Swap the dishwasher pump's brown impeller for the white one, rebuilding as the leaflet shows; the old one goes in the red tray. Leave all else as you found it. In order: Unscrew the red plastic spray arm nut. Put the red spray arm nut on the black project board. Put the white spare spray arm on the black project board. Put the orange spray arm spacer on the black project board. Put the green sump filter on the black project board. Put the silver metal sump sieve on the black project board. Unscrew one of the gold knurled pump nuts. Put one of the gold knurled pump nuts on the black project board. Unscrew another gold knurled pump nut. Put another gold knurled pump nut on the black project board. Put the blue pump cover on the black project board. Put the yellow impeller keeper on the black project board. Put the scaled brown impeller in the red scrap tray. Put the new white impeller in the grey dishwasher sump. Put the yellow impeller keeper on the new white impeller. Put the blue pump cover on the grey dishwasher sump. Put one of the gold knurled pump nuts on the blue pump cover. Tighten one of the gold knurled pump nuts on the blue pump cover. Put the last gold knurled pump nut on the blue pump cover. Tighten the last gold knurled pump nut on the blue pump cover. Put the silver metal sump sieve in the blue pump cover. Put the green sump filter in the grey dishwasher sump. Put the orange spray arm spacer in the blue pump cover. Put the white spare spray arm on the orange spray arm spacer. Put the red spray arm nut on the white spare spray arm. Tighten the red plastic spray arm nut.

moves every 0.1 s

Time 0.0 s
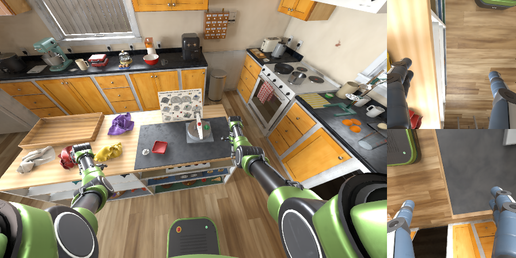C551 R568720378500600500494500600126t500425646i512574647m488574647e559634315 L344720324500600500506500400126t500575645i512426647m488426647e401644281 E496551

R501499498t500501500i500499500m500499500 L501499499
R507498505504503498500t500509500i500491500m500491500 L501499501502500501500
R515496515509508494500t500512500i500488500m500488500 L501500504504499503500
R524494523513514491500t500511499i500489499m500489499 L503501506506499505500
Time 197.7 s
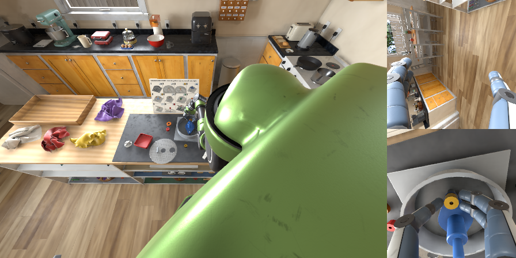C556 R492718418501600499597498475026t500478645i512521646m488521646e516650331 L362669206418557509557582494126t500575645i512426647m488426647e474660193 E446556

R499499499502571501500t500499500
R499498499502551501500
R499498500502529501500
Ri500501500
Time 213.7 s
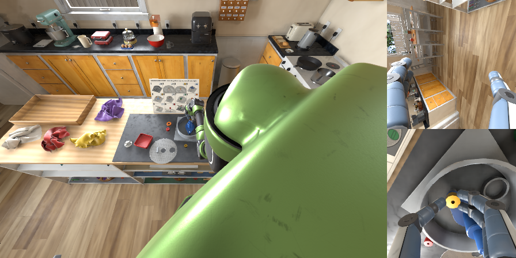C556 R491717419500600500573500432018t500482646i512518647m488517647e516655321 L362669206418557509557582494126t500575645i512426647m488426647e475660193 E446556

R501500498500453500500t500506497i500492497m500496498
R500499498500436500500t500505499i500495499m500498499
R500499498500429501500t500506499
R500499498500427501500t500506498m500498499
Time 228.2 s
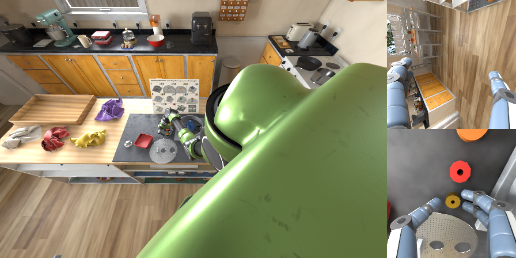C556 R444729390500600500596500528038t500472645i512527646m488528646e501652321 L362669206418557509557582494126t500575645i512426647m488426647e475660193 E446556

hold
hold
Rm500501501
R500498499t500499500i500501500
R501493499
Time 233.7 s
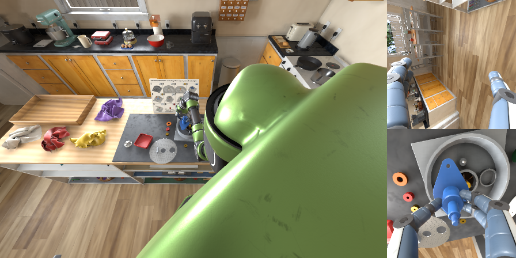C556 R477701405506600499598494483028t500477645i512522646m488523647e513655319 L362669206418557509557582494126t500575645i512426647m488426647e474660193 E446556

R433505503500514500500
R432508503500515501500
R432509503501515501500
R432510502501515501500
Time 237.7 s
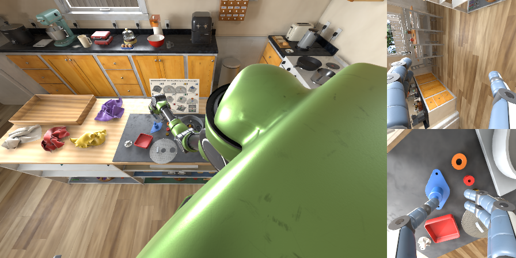C556 R434703408504600498589496454042t500470645i512530647m488530647e494647327 L362669206418557509557582494126t500575645i512426647m488426647e475660193 E446556

R574493495499485500500
R574496495499484500500
R574499495499485500500
R574501494500485499500
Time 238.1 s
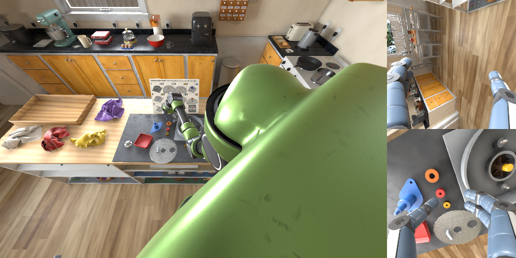C556 R458701406504600499595496470042t500470645i512530647m488530647e505653322 L362669206418557509557582494126t500575645i512426647m488426647e475660193 E446556

R573502494500485499500
R570505494500485500500
R565509495499486500500
R553514496499489500500
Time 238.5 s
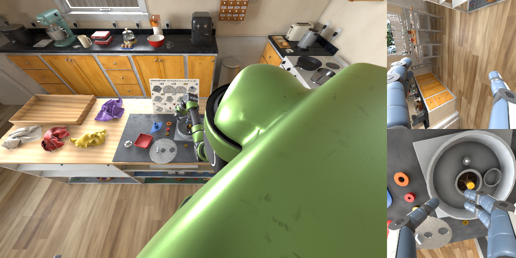C556 R481703405504600500599496487042t500470645i512530647m488530647e514656319 L362669206418557509557582494126t500575645i512426647m488426647e475660193 E446556

R535518497500492499500
R518517498
hold
R503504499
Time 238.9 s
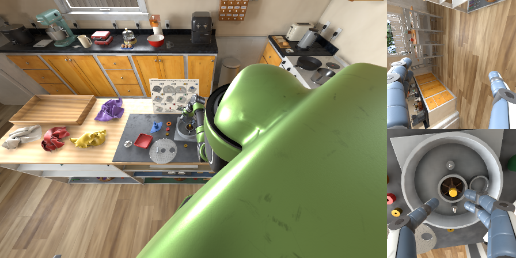C556 R489709405504600500600496494042t500470645i512530647m488530647e516656318 L362669206418557509557582494126t500575645i512426647m488426647e474660193 E446556

R501500499500500500500
hold
hold
R501505499t500504500i500496500m500495500
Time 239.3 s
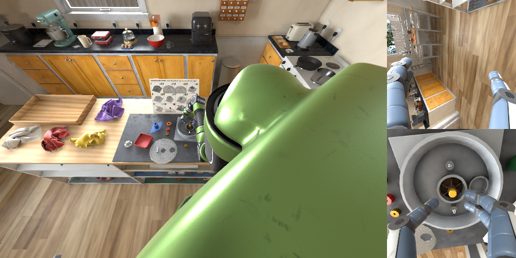C556 R490709405504600500600496494042t500470645i512530647m488529647e516656318 L362669206418557509557582494126t500575645i512426647m488426647e475660193 E446556

R501511498t500505500i500495500m500494500
R501518498i500495500m500494500
R500520498t500505500i500495500m500494500
R500518499t500505500i500495500m500495500
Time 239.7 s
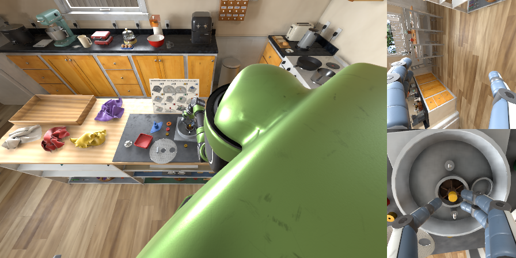C556 R490715404504600500600496494029t500476645i512523647m488522647e516656318 L362669206418557509557582494126t500575645i512426647m488426647e475660193 E446556

R500513499t500501500i500499500m500498500
Rt500504499i500496499m500496499
Rt500502500i500497500m500499500
Rt500504499i500496499m500496499
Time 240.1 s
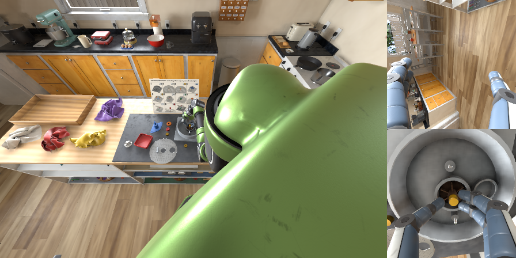C556 R490717404504600500600496494022t500480645i512520646m488519647e516656318 L362669206418557509557582494126t500575645i512426647m488426647e475660193 E446556

Rt500508497i500494498m500493497
Rt500499500i500500501m500501500
Ri500502501
Rt500500502i500498501m500498501
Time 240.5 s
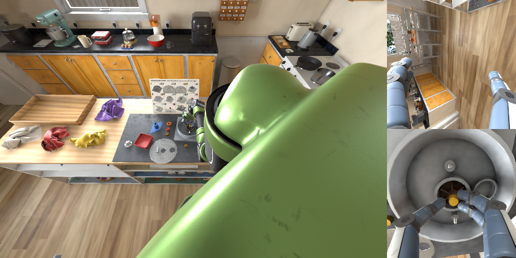C556 R490717404504600500600496494020t500481645i512518647m488518646e516656318 L362669206418557509557582494126t500575645i512426647m488426647e475660193 E446556

Rt500502501i500495500
Rt500503501
Rt500504500i500495500m500496500
Rt500505500i500495500m500501500
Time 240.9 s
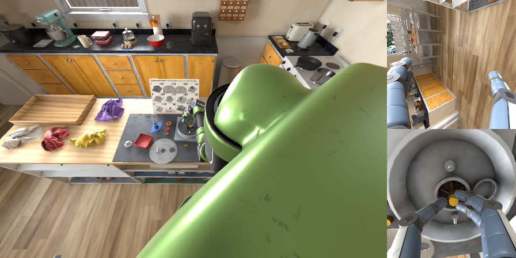C556 R490717404504600500600496494012t500485645i512513647m488514647e516656318 L362669206418557509557582494126t500575645i512426647m488426647e475660193 E446556

R500500499t500505500i500495500m500501500
Rt500505500i500500499
Rt500503498i500497498m500497499
Rt500508496i500492497m500492498
Rt500512494i500487495m500488496
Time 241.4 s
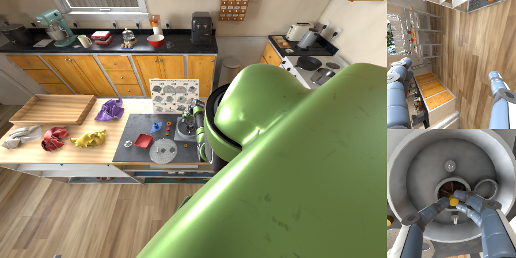C556 R490717404504600500600496494008t500488645i512513647m488515646e516656318 L362669206418557509557582494126t500575645i512426647m488426647e475660193 E446556

Rt500509496i500490496m500491497
hold
R500497499
R500493499i500492497
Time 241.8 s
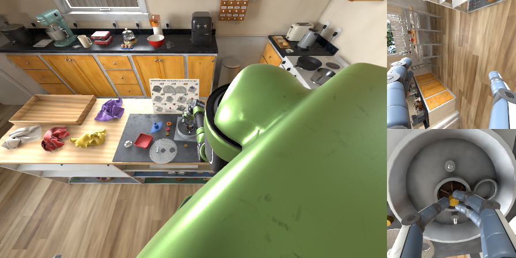C556 R490717404504600500600496494006t500489645i512511646m488513646e516656318 L362669206418557509557582494126t500575645i512426647m488426647e475660193 E446556

R501486499
R501476499t500510496i500490497m500491497
R506470498t500509496i500492497m500492497
R514470496500501500500
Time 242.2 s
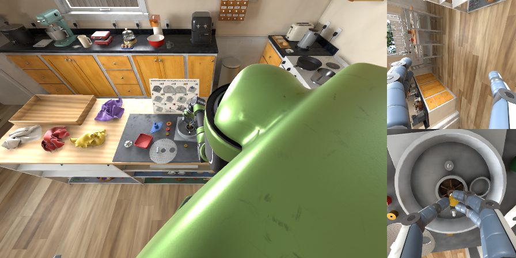C556 R490712404504600500600496494005t500489644i512510646m488513646e517656317 L362669206418557509557582494126t500575645i512426647m488426647e475660193 E446556

R528478494500503500500
R544489492500504500500
R557501490499505500500
R565508489499505500500
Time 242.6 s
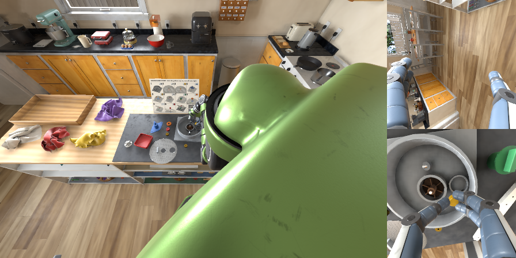C556 R505707402504600500599496489005t500489644i512510646m488513646e520657315 L362669206418557509557582494126t500575645i512426647m488426647e475660193 E446556

R567514489500505500500
R567518489500505500500
R563524489500505499500t500510496i500491496m500491496
R557530490500505499500t500508497i500492497m500492497
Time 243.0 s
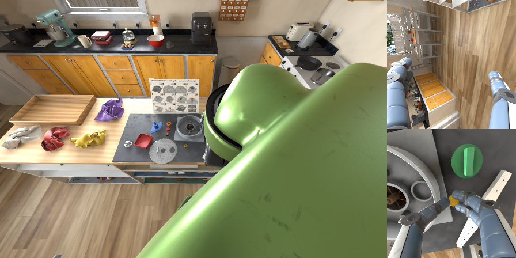C556 R526714399504600499599496483005t500489644i512510646m488513646e525658312 L362669206418557509557582494126t500575645i512426647m488426647e474660193 E446556

R544535492500504499500t500509496
R528539495500503500500t500508497
R514535497500502500500t500510495i500491496m500491496
R505527498t500511495i500490496m500490496
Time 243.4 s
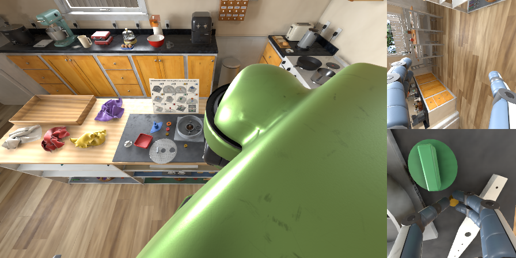C556 R535726398503600499598496480005t500489644i512510646m488513646e528658312 L362669206418557509557582494126t500575645i512426647m488426647e474660193 E446556

R501516498t500513494i500489495m500489495
Rt500508497i500492497m500492497
hold
hold
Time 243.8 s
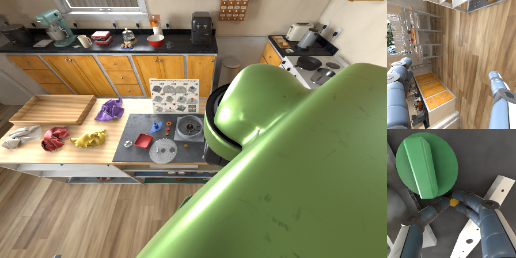C556 R536729397504600499598496480005t500489644i512510646m488513646e528658312 L362669206418557509557582494126t500575645i512426647m488426647e474661193 E446556

hold
Rt500504499i500496499m500496499
Rt500501500i500499500m500499500
Rt500499500i500501500m500501500
Rt500498500i500503500m500503500
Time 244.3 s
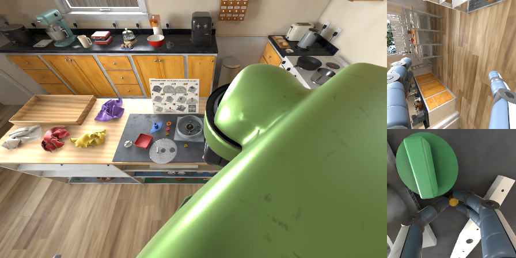C556 R535729397504600499598496480008t500487645i512511647m488514647e528658312 L362669206418557509557582494126t500575645i512426647m488426647e474660193 E446556

Rt500497499i500504499m500504499
Rt500494500i500507500m500506500
hold
Rm500501500
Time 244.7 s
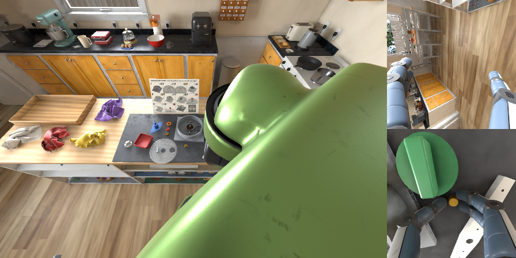C556 R535729397504600499598496480019t500482645i512517647m488519646e528658312 L362669206418557509557582494126t500575645i512426647m488426647e474660193 E446556

R500498499t500498500
Rm500499500
R500492499
R500484499
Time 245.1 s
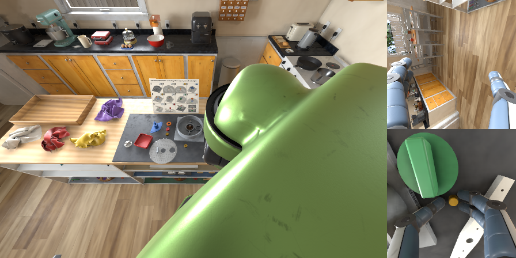C556 R535728397504600499598496480021t500480645i512519647m488519646e528658312 L362669206418557509557582494126t500575645i512426647m488426647e474660193 E446556

R497472500
R491461500500498499500
R477457502500497499500
R459460505500495499500
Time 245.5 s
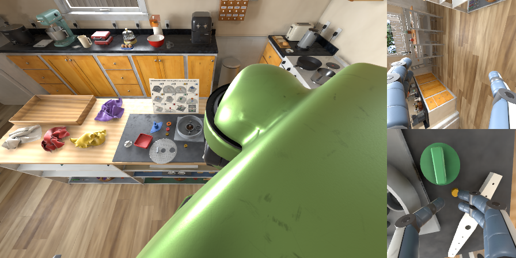C556 R533718398505600499598495481021t500480645i512519647m488519646e527658311 L362669206418557509557582494126t500575645i512426647m488426647e474660193 E446556

R443468507500495499500
R434476509500494499500
R430482510500494499500
R429486510500494499500
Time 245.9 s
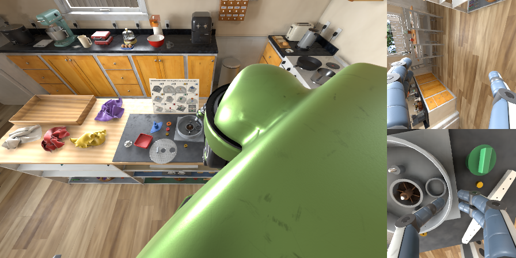C556 R513709401506600499599494487021t500480645i512519647m488519646e522658313 L362669206418557509557582494126t500575645i512426647m488426647e474660193 E446556

R433492509500495499500
R441499507500496499500
R456507505500497500500
R474515502500498500500
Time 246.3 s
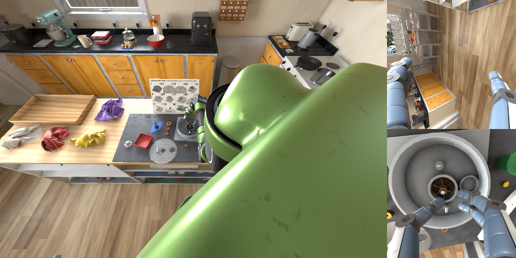C556 R493708404508600499599492493021t500480645i512519647m488519646e517656317 L362669206418557509557582494126t500575645i512426647m488426647e475660193 E446556

R488516501
hold
R499505499
hold
